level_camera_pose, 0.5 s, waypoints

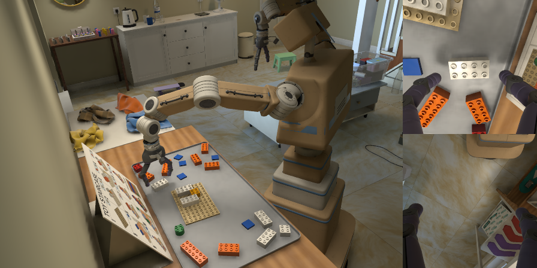R 278 542 1653, 0 100 0, -57 0 -82, 126, tips 0 -74 146, 0 74 147. L -234 764 1008, 1 100 0, -81 1 -59, 81, tips 0 49 146, 0 -48 146. Base. Camera 814, -4 50 87, 100 8 0
R570635663500600500443500418126t500500500i500500500 L442691502501600500419501441081t500500500i500500500 B500500500

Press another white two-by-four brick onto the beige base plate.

L442695502500600500419500442081
